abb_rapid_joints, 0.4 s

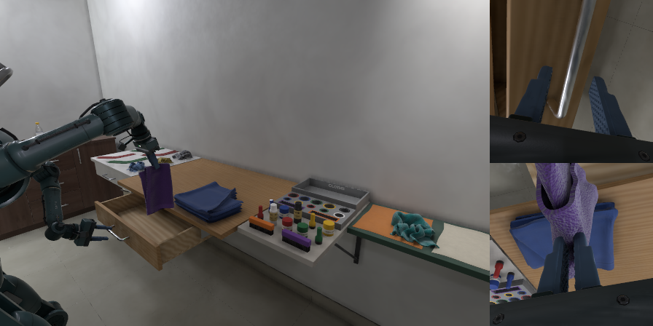R joints 114 22 -111 87 -83 72 -118, 558 -87 1088, 31 0 -95, -1 100 0, 8. L joints 53 30 -128 103 -25 -85 -142, 397 142 747, 88 -1 -47, -47 2 -88, 40. Torso joints 438. Base. Camera 33 -1056 1403, 72 64 -29, 66 -75 -1
T_ROB_R: MoveAbsJ [114.3,22.4,-111.2,86.7,-82.9,71.7,-118.4], vmax, fine, tool0;
T_ROB_R: g_MoveTo 7.8;
T_ROB_L: MoveAbsJ [53.2,29.6,-128.3,102.7,-25.3,-84.5,-142.0], vmax, fine, tool0;
T_ROB_L: g_MoveTo 39.7;
Set_torso [437.7];
Set_base [0.0,0.0,0.0];

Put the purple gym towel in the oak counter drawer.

T_ROB_R: MoveAbsJ [114.3,22.4,-111.3,86.8,-82.9,71.7,-118.3], vmax, fine, tool0;
T_ROB_R: g_MoveTo 4.3;
T_ROB_L: MoveAbsJ [54.1,37.4,-130.0,109.5,-31.1,-82.7,-142.3], vmax, fine, tool0;
Set_torso [438.5];
Set_base [-0.3,0.0,0.0];
